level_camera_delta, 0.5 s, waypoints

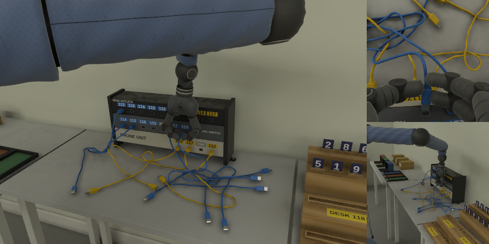R -32 505 1031, -13 99 6, -92 -14 36, 5, tips 0 -17 159, 15 6 160, -15 14 161. Base. Camera 624, -1 39 92, 100 4 0

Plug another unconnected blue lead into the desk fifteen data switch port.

R501502507500500500495t500517490i500488493m500485492 B500500500
